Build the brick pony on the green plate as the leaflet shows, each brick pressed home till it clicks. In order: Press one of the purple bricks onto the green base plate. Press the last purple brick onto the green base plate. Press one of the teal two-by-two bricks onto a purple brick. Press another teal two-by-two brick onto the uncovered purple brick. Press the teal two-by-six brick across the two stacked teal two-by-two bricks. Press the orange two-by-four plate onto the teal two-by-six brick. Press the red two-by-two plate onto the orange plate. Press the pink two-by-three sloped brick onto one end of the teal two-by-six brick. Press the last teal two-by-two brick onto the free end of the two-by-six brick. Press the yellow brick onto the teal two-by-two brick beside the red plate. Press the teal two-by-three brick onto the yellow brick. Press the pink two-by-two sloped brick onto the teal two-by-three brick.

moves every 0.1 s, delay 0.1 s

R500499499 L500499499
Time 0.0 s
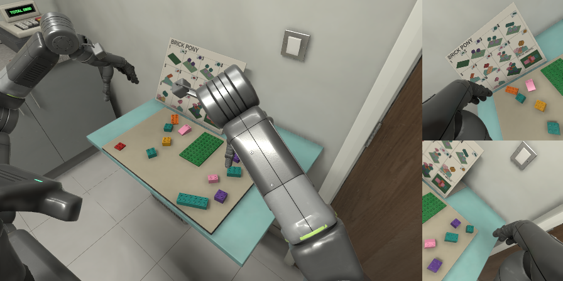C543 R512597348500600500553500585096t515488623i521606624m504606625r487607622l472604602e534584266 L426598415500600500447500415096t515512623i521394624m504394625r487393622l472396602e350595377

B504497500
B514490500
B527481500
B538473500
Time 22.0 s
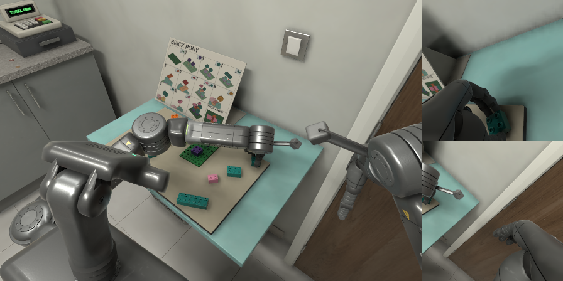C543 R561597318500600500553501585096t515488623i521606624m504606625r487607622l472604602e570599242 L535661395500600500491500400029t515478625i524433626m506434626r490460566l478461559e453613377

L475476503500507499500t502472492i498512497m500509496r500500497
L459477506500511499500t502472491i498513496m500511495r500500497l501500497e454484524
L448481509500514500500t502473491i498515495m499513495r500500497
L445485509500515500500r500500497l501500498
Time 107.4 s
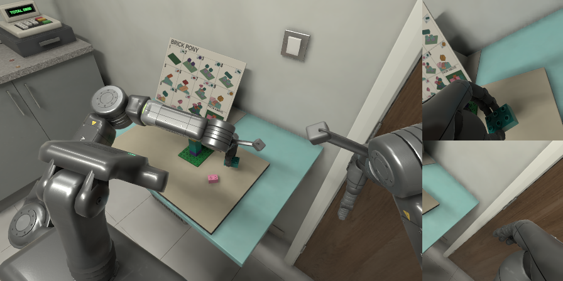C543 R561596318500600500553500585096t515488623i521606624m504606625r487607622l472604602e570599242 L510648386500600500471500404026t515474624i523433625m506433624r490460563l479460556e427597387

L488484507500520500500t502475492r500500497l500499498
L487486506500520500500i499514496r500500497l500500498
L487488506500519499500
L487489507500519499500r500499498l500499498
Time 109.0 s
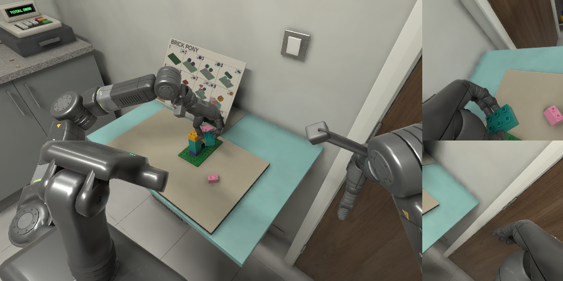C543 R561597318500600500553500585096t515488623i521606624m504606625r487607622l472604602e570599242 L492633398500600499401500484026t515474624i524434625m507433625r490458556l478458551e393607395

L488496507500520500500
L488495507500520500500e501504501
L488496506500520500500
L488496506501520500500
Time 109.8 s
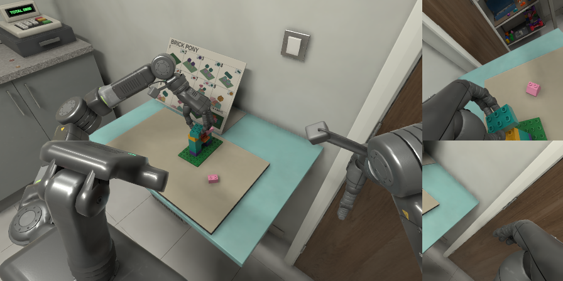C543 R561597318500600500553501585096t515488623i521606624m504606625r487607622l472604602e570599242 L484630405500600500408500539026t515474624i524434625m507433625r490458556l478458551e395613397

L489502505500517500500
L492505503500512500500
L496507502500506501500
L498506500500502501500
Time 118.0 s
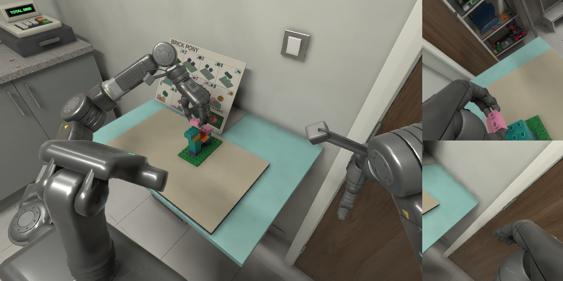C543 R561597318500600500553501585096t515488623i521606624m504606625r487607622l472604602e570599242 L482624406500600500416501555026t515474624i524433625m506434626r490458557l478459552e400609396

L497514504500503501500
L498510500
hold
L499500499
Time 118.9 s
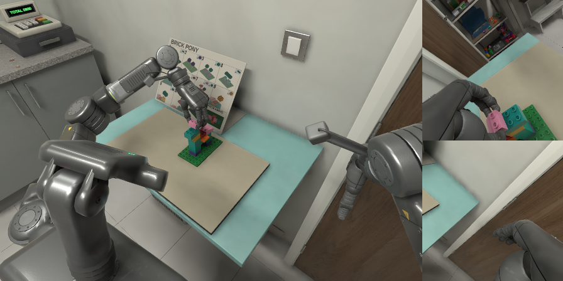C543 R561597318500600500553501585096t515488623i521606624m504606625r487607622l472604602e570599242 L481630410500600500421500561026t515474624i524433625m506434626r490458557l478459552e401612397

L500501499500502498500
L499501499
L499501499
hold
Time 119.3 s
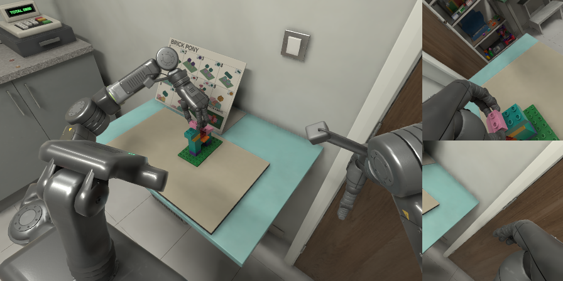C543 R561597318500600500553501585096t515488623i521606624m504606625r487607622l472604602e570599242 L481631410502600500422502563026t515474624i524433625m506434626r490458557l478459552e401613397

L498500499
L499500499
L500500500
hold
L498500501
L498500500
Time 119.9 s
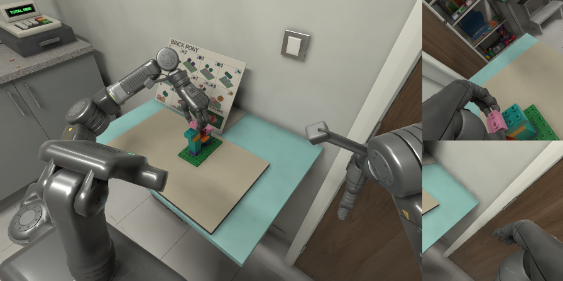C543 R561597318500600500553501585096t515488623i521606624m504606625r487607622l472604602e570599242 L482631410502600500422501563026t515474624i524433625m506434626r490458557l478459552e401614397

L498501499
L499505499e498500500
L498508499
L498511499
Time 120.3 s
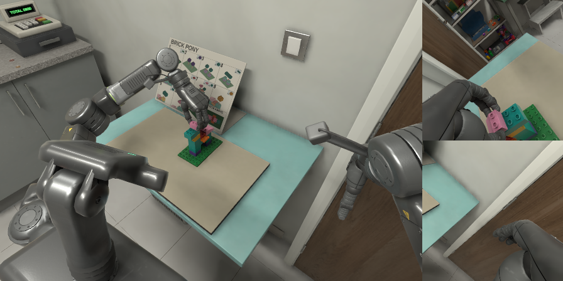C543 R561597318500600500553501585096t515488623i521606624m504606625r487607622l472604602e570599242 L482631410503600500422502563026t515474624i524433625m506434626r490458557l478459552e400614397

L498511500500500500500
L498511500
hold
hold
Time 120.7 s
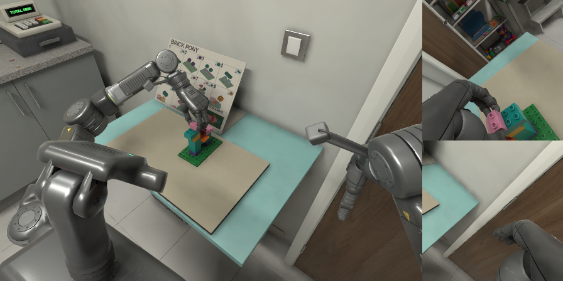C543 R561597318500600500553500585096t515488623i521606624m504606625r487607622l472604602e570599242 L482632409504600501422502563025t515475624i524434625m506434625r490458557l478459552e399614397

L498505500t501485497i499506499m500507498
L498500500t499500500i500500501m500501500
L498499500t500501500i500499500m500499500
L498498500t500501500i500499500m500499500
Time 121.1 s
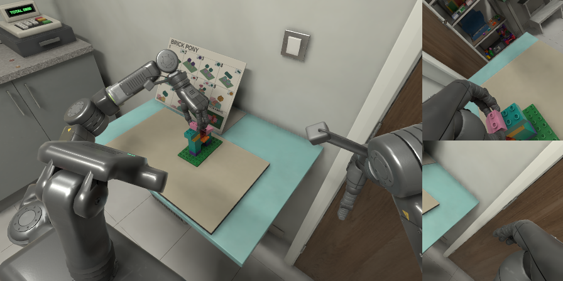C543 R561597318500600499553501585096t515488623i521606624m504606625r487607622l472604602e570599242 L482632409503600501422502563027t515476624i524433626m506434625r490458557l478459552e400614397

L498490500t500502500i500498500m500498500
L498480499t500502500i500498500m500498500
L497466496t500507500i500493500m500491500r500501502l500501501
L495457493t500505500r500502506l501503503e507477495
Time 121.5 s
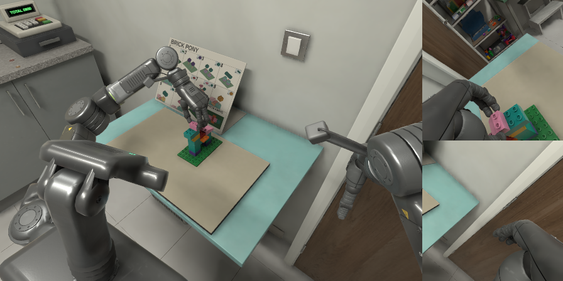C543 R561597318500600499553501585096t515488623i521606624m504606625r487607622l472604602e570599242 L481629410502600500422502563032t515478624i524431626m506431626r490458557l478459552e401612397

L488458485m500495500l501502505e496477494
L482466478i500498500
L481480478r500500502l500501503
L484490483r500500502l500500502
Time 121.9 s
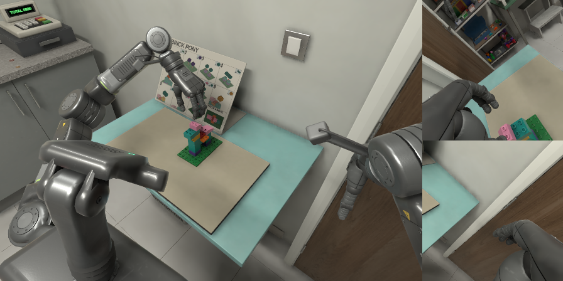C543 R561596318500600500553500585096t515488623i521606624m504606625r487607622l472604602e570599242 L477613405503600501422502563043t515483624i524424626m506424626r490460562l479461556e399604395

L491496490r500500502
Lr500500502l501500502
Lr500500502
Ll500500501
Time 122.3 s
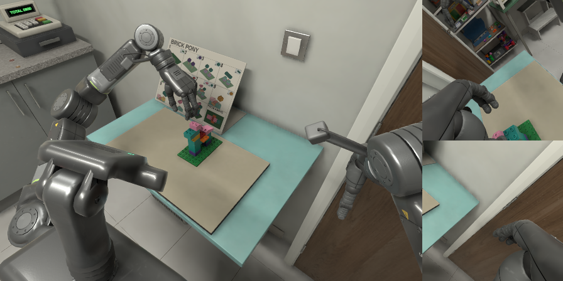C543 R561596318500600500553501585096t515488623i521606624m504606625r487607622l472604602e570599242 L473611400503600501422502563044t515483624i524424626m506424626r490460565l479461558e395604395

hold
hold
hold
hold
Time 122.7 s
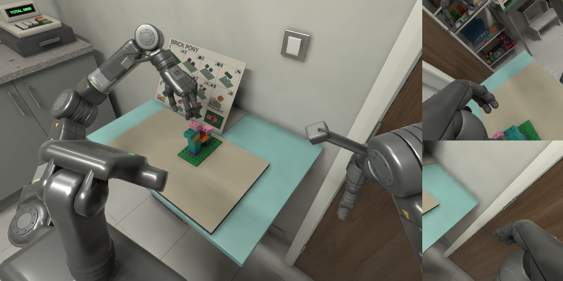C543 R561597318500600500553501585096t515488623i521606624m504606625r487607622l472604602e570599242 L473611400502600500422502563044t515483624i524424626m506424626r490460566l478461559e395604395

hold
hold
hold
hold
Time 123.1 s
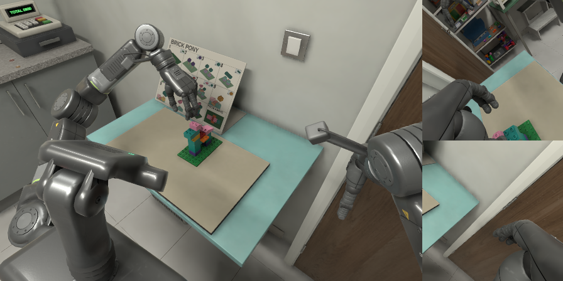C543 R561597318500600500553501585096t515488623i521606624m504606625r487607622l472604602e570599242 L473611400502600500422502563044t515483624i524424626m506424626r490460566l478461559e395604395

done
